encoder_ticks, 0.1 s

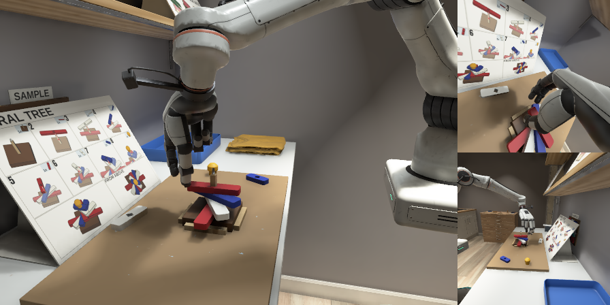R joints -43 39 74 -64 89 79, 628 353 130, -2 -1 -100, 64 -77 0, 44, tips 21 34 177, 34 99 178, 9 99 178, -14 57 94, -30 56 84. Torso joints 522. Base. Camera 310 901 354, 35 -90 -28, -93 -36 0
1556,2487,2889,1315,3065,2950,44,21,34,177,34,99,178,9,99,178,-14,57,94,-30,56,84,522,0,0,2048

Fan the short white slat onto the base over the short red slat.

1572,2482,2921,1341,2907,2911,44,21,33,177,34,100,178,9,100,178,-14,57,94,-30,56,84,522,0,0,2048
